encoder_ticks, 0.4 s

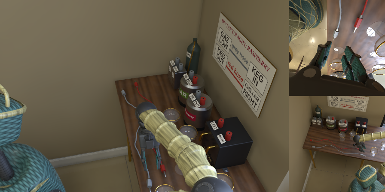R joints 148 52 44 130 -57 -98 20, 471 -299 140, -27 -31 -91, 65 -76 6, 42. Torso joints 443. Base. Camera -120 -683 1139, 61 43 -66, 58 -82 0
3731,2638,2546,3525,1398,933,2272,42,443,0,0,2048

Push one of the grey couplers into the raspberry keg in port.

3692,2633,2522,3530,1412,935,2282,42,443,0,0,2048
